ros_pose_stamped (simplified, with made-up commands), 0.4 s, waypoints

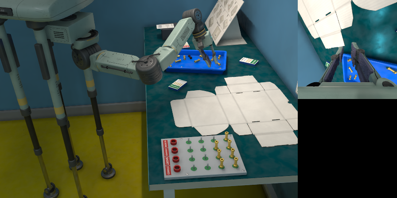R 752 283 112, 38 11 -92, -90 -16 -40, 22. Base. Camera 1121 -1182 839, -38 76 -53, 91 41 -7
pose: {position: {x: 0.7520, y: 0.2828, z: 0.1117}, orientation: {x: -0.753, y: 0.626, z: -0.116, w: 0.168}}
gripper: {position: 0.0221}
base: {forward: 0.0000, left: 0.0000, turn_left: 0.000}

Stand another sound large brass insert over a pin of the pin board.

pose: {position: {x: 0.7106, y: 0.4418, z: 0.0937}, orientation: {x: -0.711, y: 0.683, z: 0.066, w: 0.150}}
base: {forward: -0.0001, left: 0.0000, turn_left: 0.000}
